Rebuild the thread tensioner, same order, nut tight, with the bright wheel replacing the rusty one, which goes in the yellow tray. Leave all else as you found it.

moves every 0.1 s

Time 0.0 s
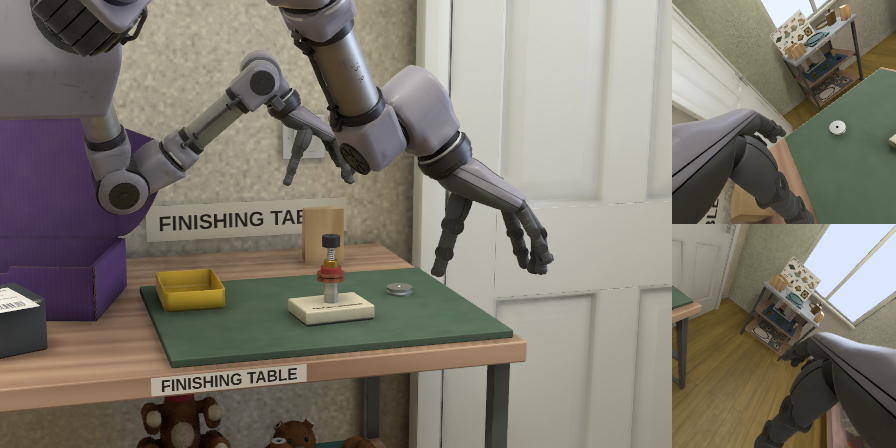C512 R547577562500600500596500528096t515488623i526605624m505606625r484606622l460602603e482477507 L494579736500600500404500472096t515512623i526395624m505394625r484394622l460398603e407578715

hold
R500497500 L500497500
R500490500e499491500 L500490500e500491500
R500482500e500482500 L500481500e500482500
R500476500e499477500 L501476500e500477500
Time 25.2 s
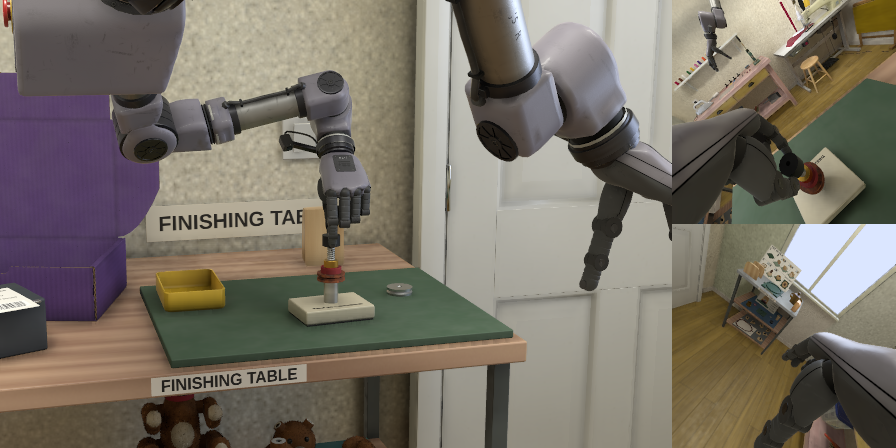C512 R576564499500600500596500527096t515488623i526605624m505606625r484606622l460602603e511464443 L502594679500600498474502597017t515477624i522435626m505456574r489460566l473462559e424548675

L499500502500450500500t501494499i500503499m500500499
L499500503500447499500t501490499i500507498m500500497r500499498l500500498
L499500501501448499500t501488498i499511497r500500497
L499500500500450499500t501490498i499511497m500500497r500500497l500500497
L500499499500452498500i499512497m500500497r500500497
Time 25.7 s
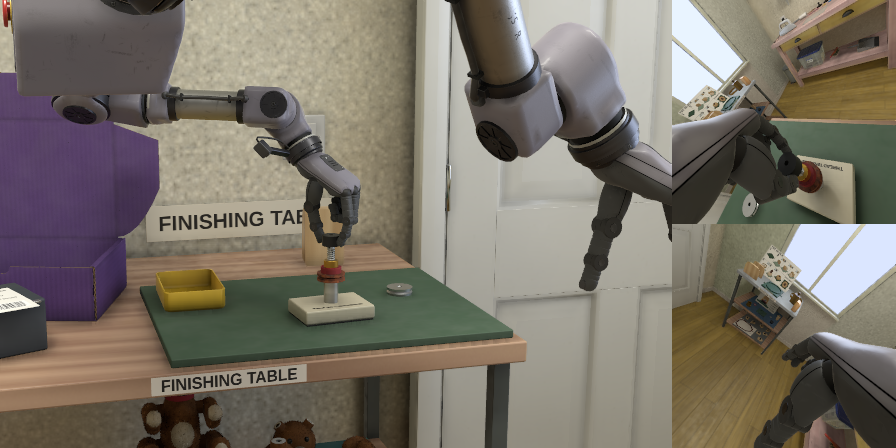C512 R576564499500600500596500527096t515488623i526605624m505606625r484606622l460602603e511464443 L501594680500600499407500537013t514474624i522435625m505456571r489460563l473462557e399535681

L500499499500450498500t502490498m500500497r500500497l500500498
L499500499501447499500m500500497r500500497l500500498
L499499499501445499500t503489498m500500497r500499497l500500498
L499499499501443499500
L499500499501442500500m500500497r500499497l500499498
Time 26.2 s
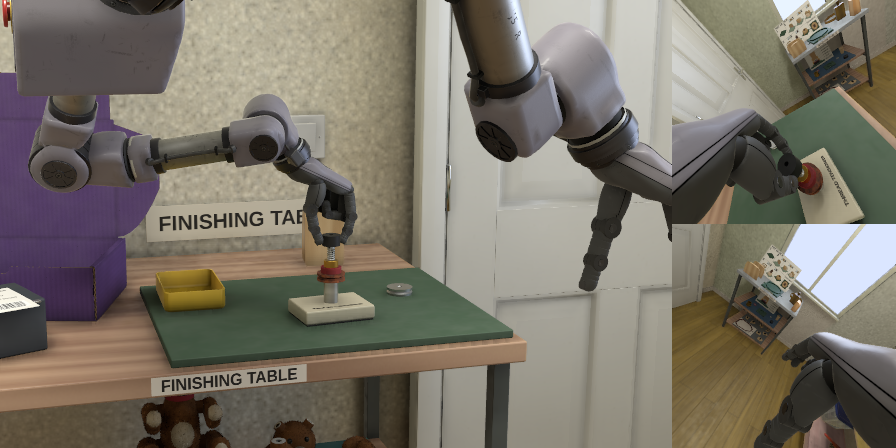C512 R576564499500600500596500527096t515488623i526605624m505606625r484606622l460602603e511464443 L500594680502600501416502445013t513474624i522435626m505456567r488459558l473462554e400561651

L499500498501443501500
L500499497500442501500
L500499497500443501500t504489497m500499498r500499499l500499498
L501500497501444501500
L501500497501444501500
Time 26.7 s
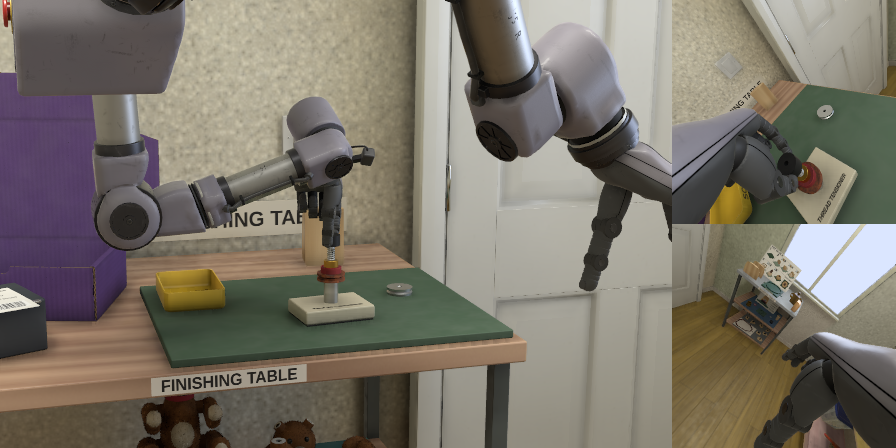C512 R576564499500600500596500527096t515488623i526605624m505606625r484606622l460602603e511464443 L500594679501600502505502400013t514473624i522435626m505455563r488458556l472461551e430573621

L501499497500456501500
L501499498500478501500
L501499499500494501500
hold
hold
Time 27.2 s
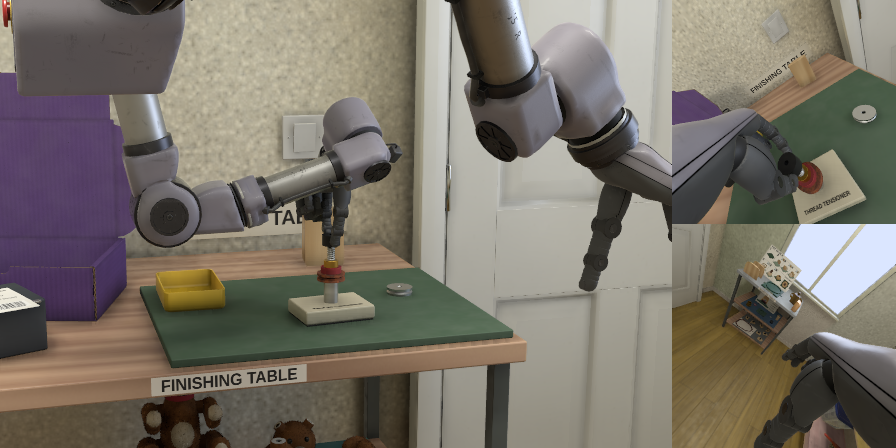C512 R576564499500600500596500527096t515488623i526605624m505606625r484606622l460602603e511464443 L500594679499600502544503410013t515473624i522434626m505455563r488458556l472461551e441572621

Lt501495499i499506498
L501500499500502500500t500499500i500500501
L501500499500506500500t500501500i500499500
L501499499499510500500
L500500500499519500500t500501500i500500499
L500500501500529500500t500502500i500500499
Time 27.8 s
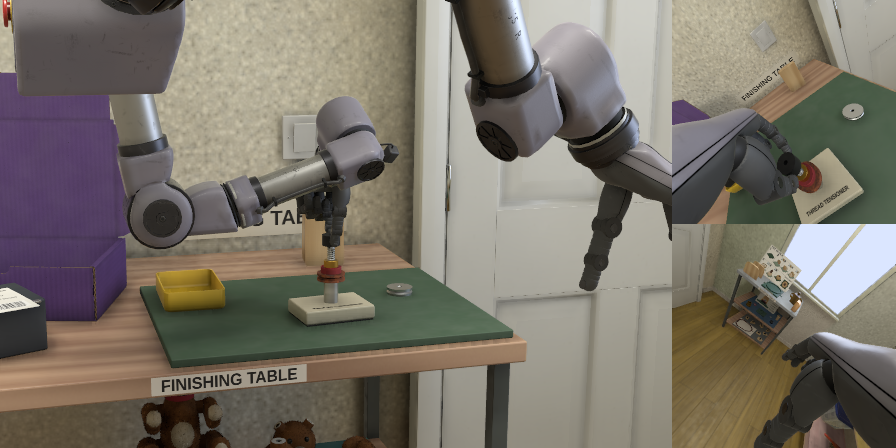C512 R576564499500600500596500527096t515488623i526605624m505606625r484606622l460602603e511464443 L500594679499600502528502404016t514474624i522431626m505455563r488458556l472461551e438573621

L499501501500541500500t500504500i500497500
L500500502500550500500i500497500
L500500502500554500500i500497500m500501502r500501502l500501502
L501499502500556499500m500501506r500501505l500501504
L501499501500555499500m500502507r500501505l500501505
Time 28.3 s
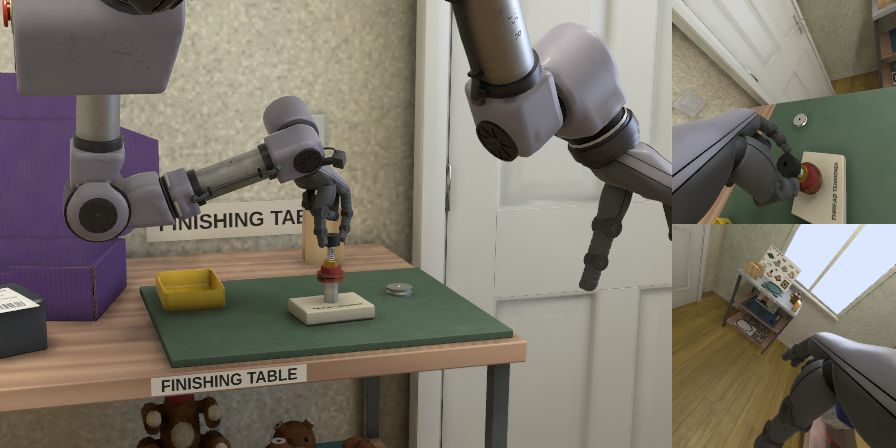C512 R576564499500600500596500527096t515488623i526605624m505606625r484606622l460602603e511464443 L500594680500600502444502417021t514478624i523428626m505456565r488459558l473462553e412570633

L501499501500556499500m500501507r500501506l500501505
L501500500499555499500t501501501i500501500m500500505r500501505l500501504
L501500500498555500500m500499504r500501504l500500503
L501500501498553500500l500500502
L501499501499548500500r500500501
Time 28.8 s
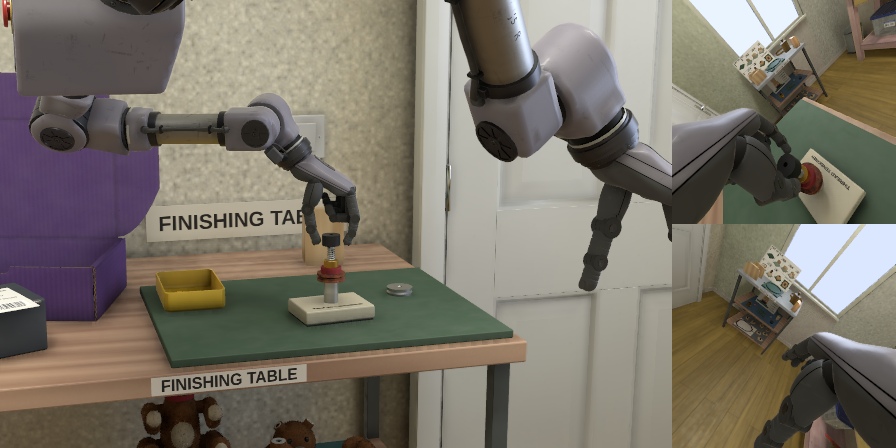C512 R576564499500600501596500527096t515488623i526605624m505606625r484606622l460602603e511464443 L501594679501600501400501504021t515479625i523429626m505457574r489460565l473462559e395541674

L501500501499548500500
L502500501499549500500
L502499500499551500500
L502498499499554500500
L502498498498556500500
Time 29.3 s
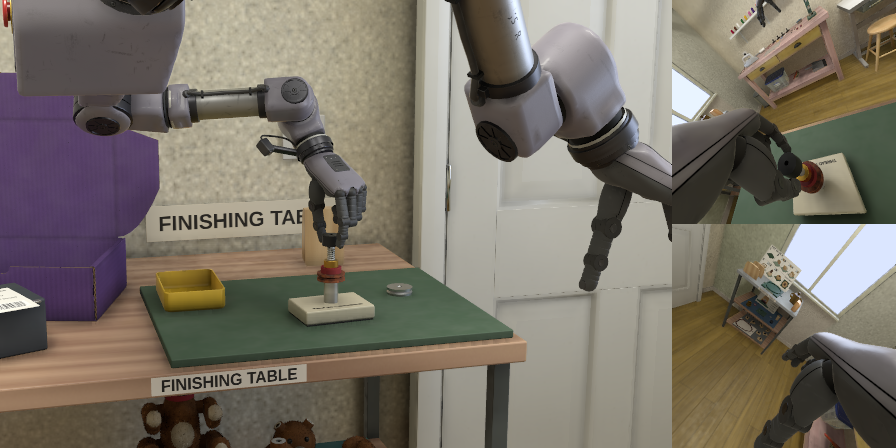C512 R576564499500600500596500527096t515488623i526605624m505606625r484606622l460602603e511464443 L501594679502600500442501581021t515479625i523429626m505456574r489460566l473462559e411541680

L501499498499556501500
L500499498499544501500
L500498498500523502500
L499499500500506502500
hold
